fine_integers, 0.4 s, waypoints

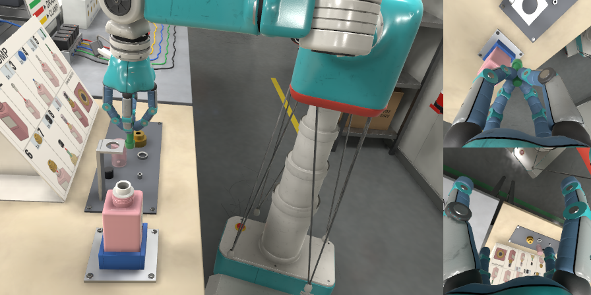R 281 -5 358, 0 0 -100, 0 100 0, 126, tips 0 -73 123, 72 0 123, 0 72 123, -72 0 123. L 380 581 241, 1 0 -100, 31 -95 1, 7, tips 0 10 123, 10 0 123, 0 -10 123, -11 0 123. Base. Camera 136 1101 591, 12 -82 -56, -96 -24 14
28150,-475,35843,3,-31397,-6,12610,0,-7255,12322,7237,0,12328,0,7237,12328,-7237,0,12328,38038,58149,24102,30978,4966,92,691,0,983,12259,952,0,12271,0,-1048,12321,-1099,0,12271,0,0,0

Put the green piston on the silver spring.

28174,-471,35838,2,-31406,-3,12610,0,-7253,12323,7235,0,12329,0,7235,12329,-7235,0,12329,35588,65946,25476,31014,4963,66,0,0,147,11766,-266,0,11571,0,312,11542,220,0,11577,-18,0,2
